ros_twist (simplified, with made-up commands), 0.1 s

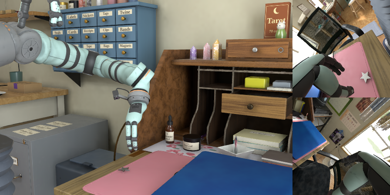R 401 55 1153, 0 0 -100, 100 0 0, 81, tips 13 -10 103, 18 89 104, 3 90 105. L 362 379 840, 1 3 -100, -49 87 2, 40, tips 13 -13 104, 18 -65 105, 3 -65 105. Camera 882 -305 1106, -56 81 -15, 82 57 -1

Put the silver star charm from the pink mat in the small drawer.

right_twist: {linear: {x: 0.000, y: 0.000, z: 0.000}, angular: {x: 0.00, y: 0.00, z: 0.00}}
right_gripper: {position: 0.081}
right_thumb: {thumb_x: 0.000, thumb_y: 0.000, thumb_z: 0.000}
right_index: {index_x: 0.000, index_y: 0.000, index_z: 0.000}
right_middle: {middle_x: 0.000, middle_y: 0.000, middle_z: 0.000}
left_twist: {linear: {x: -0.032, y: -0.034, z: -0.026}, angular: {x: -0.13, y: 0.02, z: -0.12}}
left_gripper: {position: 0.040}
left_thumb: {thumb_x: 0.000, thumb_y: 0.000, thumb_z: 0.000}
left_index: {index_x: 0.000, index_y: 0.000, index_z: 0.000}
left_middle: {middle_x: 0.000, middle_y: 0.000, middle_z: 0.000}
